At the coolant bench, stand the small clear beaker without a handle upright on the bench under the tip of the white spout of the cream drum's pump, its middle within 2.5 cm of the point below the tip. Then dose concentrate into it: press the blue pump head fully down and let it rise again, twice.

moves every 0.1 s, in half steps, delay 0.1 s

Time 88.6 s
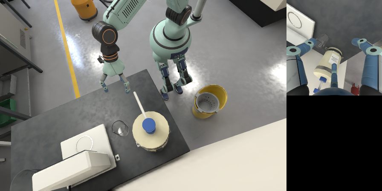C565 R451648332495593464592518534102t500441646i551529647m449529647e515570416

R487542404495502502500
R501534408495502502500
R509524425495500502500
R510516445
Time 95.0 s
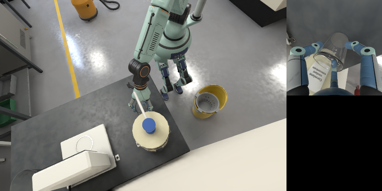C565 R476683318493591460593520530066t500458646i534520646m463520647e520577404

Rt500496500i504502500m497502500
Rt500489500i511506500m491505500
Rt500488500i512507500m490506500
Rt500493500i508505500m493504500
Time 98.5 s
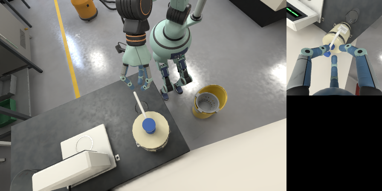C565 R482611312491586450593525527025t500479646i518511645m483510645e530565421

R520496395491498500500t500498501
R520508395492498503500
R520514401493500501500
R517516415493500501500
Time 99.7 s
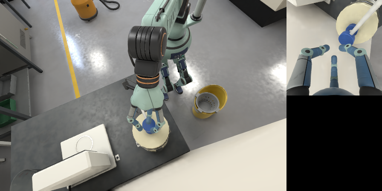C565 R489612278490582444593529525030t500477647i520511646m480511646e521588391

R500540500
R502546501
R500546500
R500546500
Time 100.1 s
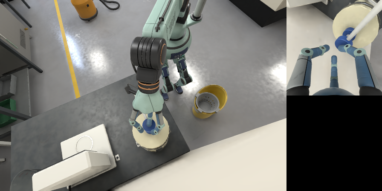C565 R489621278490582444592529525027t500477647i517510645m480511646e523585394

R499540497i504503502
R499532497i506504503
R499524497i508505503
R498520495i511506504
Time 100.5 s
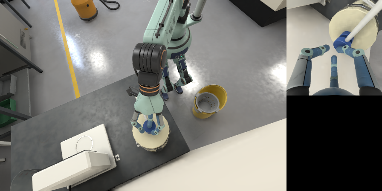C565 R489626278490582444593529525024t500477647i512507644m480511646e524583395

Ri513508505
Ri515509506
Ri517510506
R499506493i518510506
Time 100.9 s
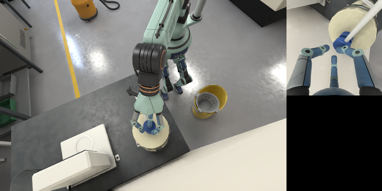C565 R489626278490582444593529525024t500477647i512507644m480511646e524584395

R499484493i520511506
R498460495i520512506
R499444497i518511505
R498446499i516509504
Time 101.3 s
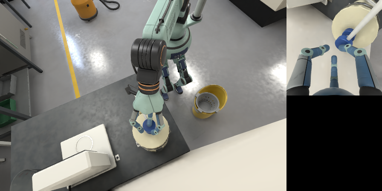C565 R489620278490582444592529525031t500477647i522513647m480511646e523585394

R498462499i510506502
R500478500i496498499
Ri488493497
R500504500i488493497
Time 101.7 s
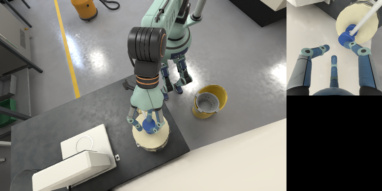C565 R489613278490582444593529525038t500477647i531518649m480511646e521587392

R499520497i492495498
R501532498
R500542500
R499546502
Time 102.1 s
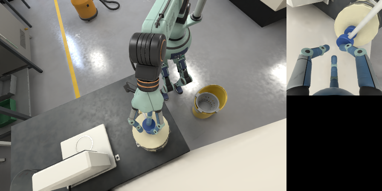C565 R489617277490582444593529525030t500477647i521512647m480511646e522586393

R500548500
R501542498
R499538497i505503502
R499528497i507505503
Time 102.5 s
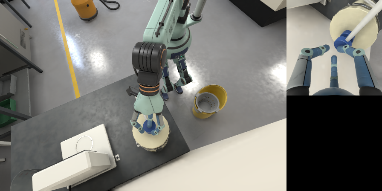C565 R489625278490582444593529525026t500477647i515508644m480511646e524584395

Ri509506504
R499518493i512508505
Ri514509505
Ri516510505
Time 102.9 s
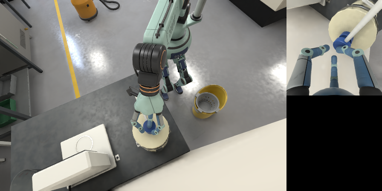C565 R489626278490582444592529525024t500477647i512507644m480511646e524583395

R499516493t500494500i522514505m495503500
R499502493t500482500i536522503m485509500
R498482495t500472500i551530499m475515500
R499454497t500466500i564538491m469518500
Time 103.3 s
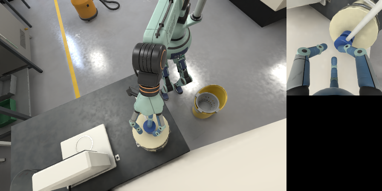C565 R489624278490582444592529525045t500465647i521512644m472516647e524584394

R499434502t500464500i569540481m467519500
R501424512t500472500i557533475m474515500
R504416530i509505500m482511499
R511426558t500492500i486491512m491505499
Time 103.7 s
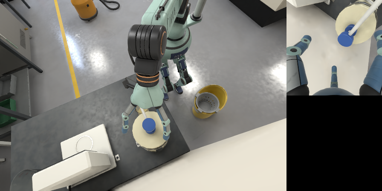C565 R489610279490582444593529525142t500424647i592553631m435538647e522586393

R516442576t500494499i479487515
R515454577t500497499i485491509
R511464567
R509474548
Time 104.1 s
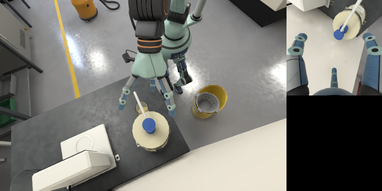C565 R492597295490582443593529525142t500417646i573542645m429541646e527574406

R507482532
R503492517
hold
hold
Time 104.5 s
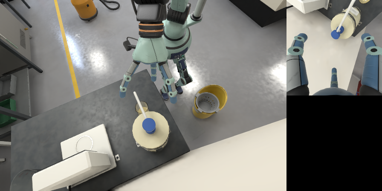C565 R493594301490582444593529525142t500418646i571541646m429541646e530569414

hold
hold
hold
hold
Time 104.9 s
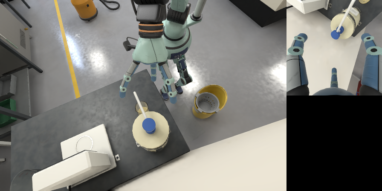C565 R493594301490582444593529525142t500418646i571541646m429541646e530569414

hold
hold
hold
hold
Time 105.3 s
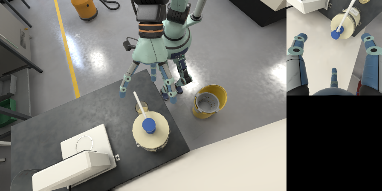C565 R493594301490582444593529525142t500418646i571541646m429541646e530569414

hold
hold
hold
hold
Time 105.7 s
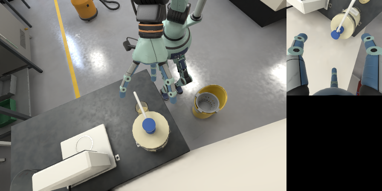C565 R493594301490582444593529525142t500418646i571541646m429541646e530569414

hold
hold
hold
hold
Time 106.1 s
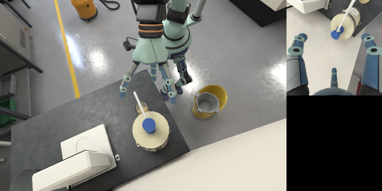C565 R493594301490582444593529525142t500418646i571541646m429541646e530569414

done
